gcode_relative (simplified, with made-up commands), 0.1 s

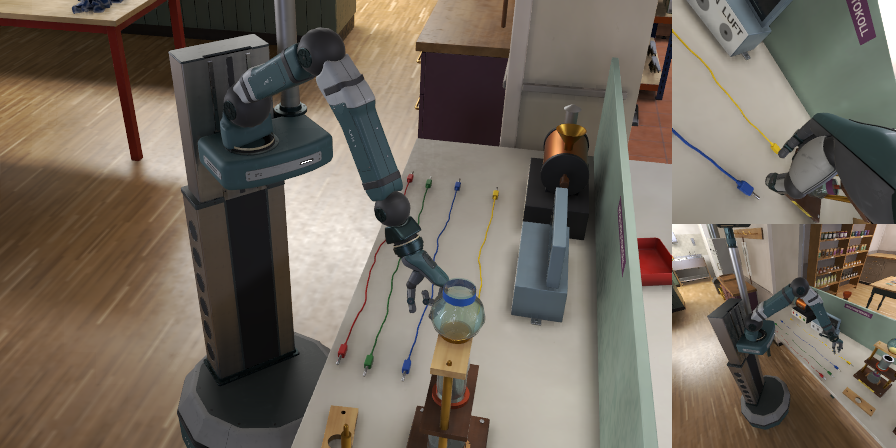R 631 131 913, 10 -30 -95, 78 62 -11, 16, tips 15 25 124, 15 68 125, 6 44 75. Base. Camera 1657 -652 1970, -73 41 -54, 50 87 -2

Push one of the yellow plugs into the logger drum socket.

G91 G1 X17.2 Y6.2 Z-13.1 A-0.5 B-2.0 C1.7 S15.8
